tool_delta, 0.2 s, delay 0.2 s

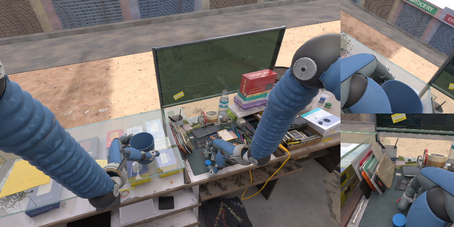R 134 797 578, -47 88 -1, -6 -2 100, 27, tips 29 38 176, 30 112 178, 11 70 120, -19 64 107. L -172 592 540, 57 53 63, 74 0 -67, 123, tips 26 -2 198, 37 -150 200, 7 -152 199, -22 -152 194. Camera 806, -5 61 79, 100 8 0

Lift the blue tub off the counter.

R499500502499500500501t500500501i500500500m500500500r500500500 L500501504500500500486t500492500i500506500m500508500r500508500
